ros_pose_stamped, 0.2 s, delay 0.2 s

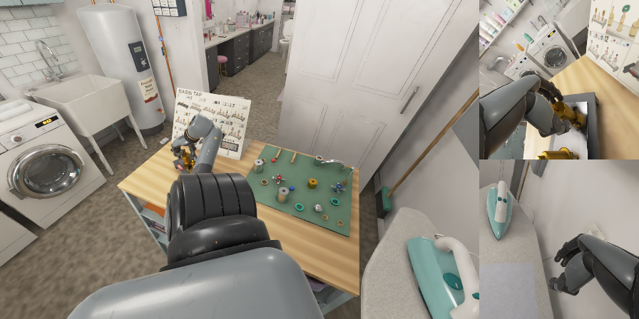R 527 -238 1109, 0 0 -100, 98 18 0, 34, tips 17 21 123, 26 72 125, 6 72 125, -15 72 121. L -21 780 969, -3 -1 -100, 86 -51 -2, 43, tips 17 -17 124, 26 -76 125, 6 -76 125, -13 -40 66. Base. Head 77 43. Camera 69 81 1550, 17 72 -68, 97 -23 0
right_pose: {position: {x: 0.5265, y: -0.2382, z: 1.1086}, orientation: {x: 0.640, y: 0.768, z: -0.001, w: 0.001}}
right_gripper: {position: 0.0341}
right_thumb: {thumb_x: 0.0166, thumb_y: 0.0215, thumb_z: 0.1234}
right_index: {index_x: 0.0258, index_y: 0.0721, index_z: 0.1248}
right_middle: {middle_x: 0.0056, middle_y: 0.0720, middle_z: 0.1245}
right_ring: {ring_x: -0.0149, ring_y: 0.0724, ring_z: 0.1210}
left_pose: {position: {x: -0.0208, y: 0.7800, z: 0.9690}, orientation: {x: -0.868, y: -0.495, z: 0.017, w: 0.003}}
left_gripper: {position: 0.0427}
left_thumb: {thumb_x: 0.0167, thumb_y: -0.0172, thumb_z: 0.1235}
left_index: {index_x: 0.0262, index_y: -0.0763, index_z: 0.1248}
left_middle: {middle_x: 0.0056, middle_y: -0.0764, middle_z: 0.1248}
left_ring: {ring_x: -0.0131, ring_y: -0.0403, ring_z: 0.0665}
base: {forward: 0.0000, left: 0.0000, turn_left: 0.000}
head: {pan: 1.339, tilt: 0.743}

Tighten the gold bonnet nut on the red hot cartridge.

right_pose: {position: {x: 0.5269, y: -0.2380, z: 1.1086}, orientation: {x: 0.640, y: 0.768, z: -0.001, w: 0.001}}
right_gripper: {position: 0.0345}
right_thumb: {thumb_x: 0.0167, thumb_y: 0.0212, thumb_z: 0.1237}
right_index: {index_x: 0.0259, index_y: 0.0725, index_z: 0.1248}
right_middle: {middle_x: 0.0056, middle_y: 0.0722, middle_z: 0.1241}
right_ring: {ring_x: -0.0150, ring_y: 0.0725, ring_z: 0.1210}
left_pose: {position: {x: -0.0199, y: 0.7798, z: 0.9689}, orientation: {x: -0.866, y: -0.500, z: 0.017, w: 0.003}}
left_gripper: {position: 0.0287}
left_thumb: {thumb_x: 0.0167, thumb_y: -0.0243, thumb_z: 0.1236}
left_index: {index_x: 0.0249, index_y: -0.0678, index_z: 0.1248}
left_middle: {middle_x: 0.0056, middle_y: -0.0678, middle_z: 0.1248}
left_ring: {ring_x: -0.0133, ring_y: -0.0401, ring_z: 0.0663}
base: {forward: 0.0000, left: 0.0001, turn_left: 0.000}
